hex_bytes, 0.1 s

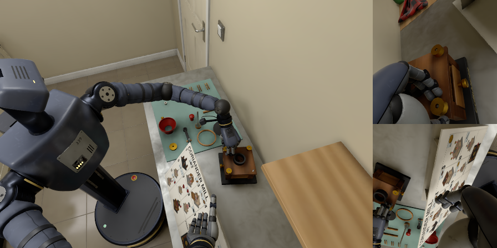R 28 646 146, 17 24 96, -10 97 -23, 96, tips 15 -12 123, 21 106 124, 4 106 125, -13 107 122, -28 104 102. L 131 908 480, 0 100 0, -36 0 93, 31, tips 15 -24 124, 23 -69 125, 7 -70 126, -10 -40 66, -22 -39 60. Base. Camera 1019, -6 82 57, 100 7 0

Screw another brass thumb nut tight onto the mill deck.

800800800800800800000800800800800800800800800800800800800800800800800800800800800800ACB800800800800800800800800800800800800800800800800800800
